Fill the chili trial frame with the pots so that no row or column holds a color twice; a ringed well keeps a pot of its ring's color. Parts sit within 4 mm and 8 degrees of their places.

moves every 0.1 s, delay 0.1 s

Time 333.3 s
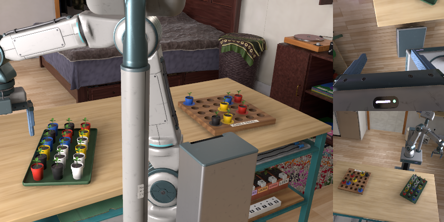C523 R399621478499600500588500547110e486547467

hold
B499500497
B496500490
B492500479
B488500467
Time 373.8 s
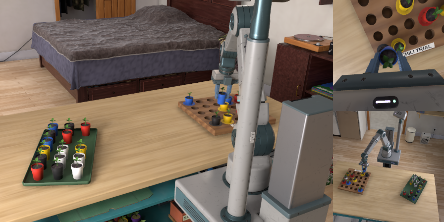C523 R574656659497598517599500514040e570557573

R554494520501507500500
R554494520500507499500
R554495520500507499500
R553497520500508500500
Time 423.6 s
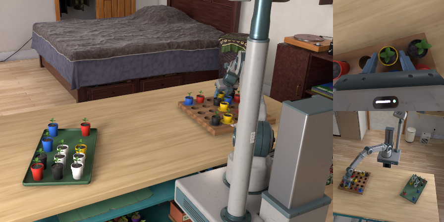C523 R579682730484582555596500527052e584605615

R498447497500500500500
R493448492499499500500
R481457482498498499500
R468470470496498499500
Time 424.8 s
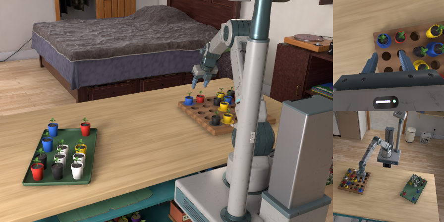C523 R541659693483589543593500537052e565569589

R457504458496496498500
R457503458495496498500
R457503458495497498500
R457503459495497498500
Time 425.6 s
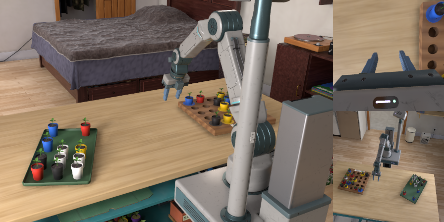C523 R507662657484594531589500546052e549560572

R457503458495497498500
R457503458496497498500
R457502458496496498500
R458503459496496498500
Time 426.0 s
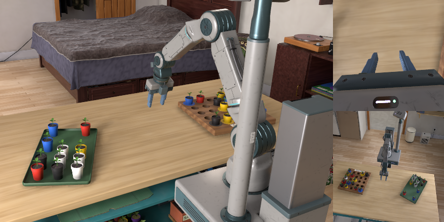C523 R489663640486596525586500551052e542559565

R458503460496496498500
R458503459496496498500
R457503458496497498500
R457503459496497498500
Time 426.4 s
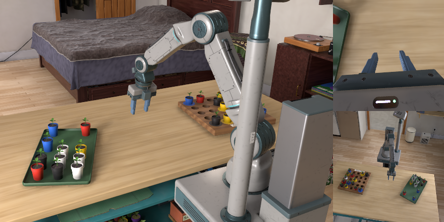C523 R472664622488597519584500555052e534560560

R457503459496496498500e477507487
R457502459496496498500e476508488
R457502459496497498500
R458503459497497497500
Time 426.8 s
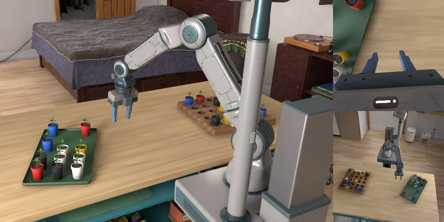C523 R455665605490599513581500559052e525563555

R458503459497496497500
R457503459496496498500
R458502460496497498500
R458503460496497498500
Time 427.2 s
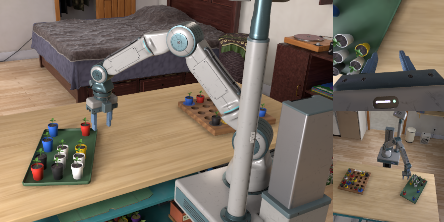C523 R438666587494600508578500563052e514570551

R457503458497496498500
R457503459497496497500
R458504459497496497500
R459506461496497498500
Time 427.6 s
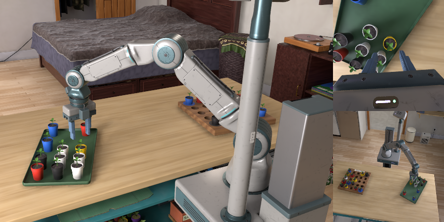C523 R421668570498600503574499567052e502580546

R466510467497497498500
R474512476498498499500
R486510487
hold
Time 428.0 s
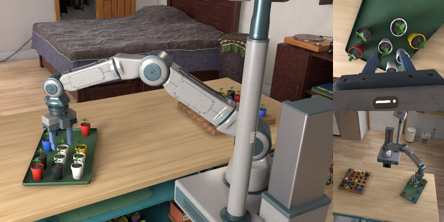C523 R410672559500600500572500569052e494591543

R501500500
hold
R500503500
R499518500
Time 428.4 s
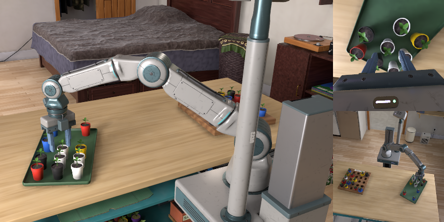C523 R410672559500600500572500569052e494591543

R498534500
R499537500
R499527500
R500513500
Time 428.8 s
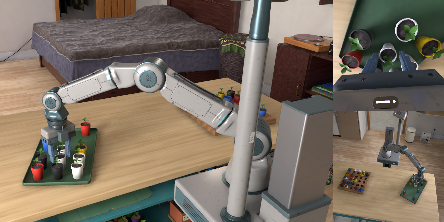C523 R409685559500600500572500569052e491596544

hold
hold
R501499500500500500460
R500499500500500500460
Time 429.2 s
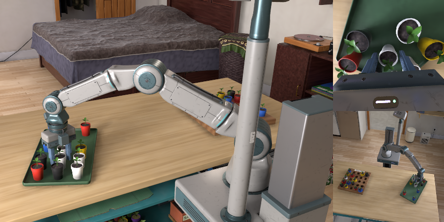C523 R409686558500600500572500569048e491597544

R500500500500500500460
R500500500500500500490
R501500500500500500490
R500500500500500500490
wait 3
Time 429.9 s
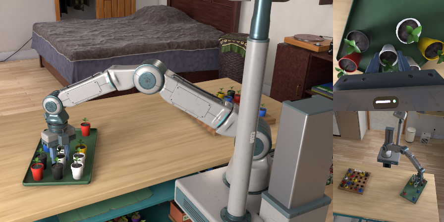C523 R409686558500600500572500569040e491597544

hold
R500481500
R501462500
R501446501
R504445502
